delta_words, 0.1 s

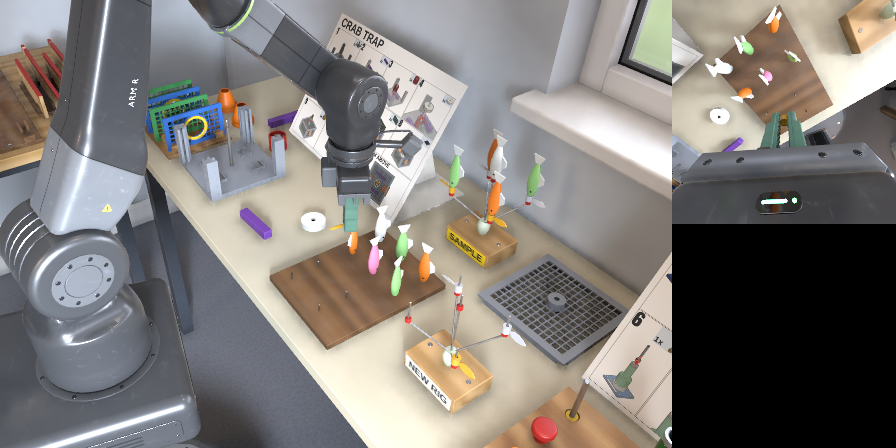R 28 619 761, 0 100 0, 7 0 -100, 10. Base. Camera 1548, 1 64 77, 100 -1 0

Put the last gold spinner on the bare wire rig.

R right 8 up 7 near 17 cw 9 close 3 B500500500
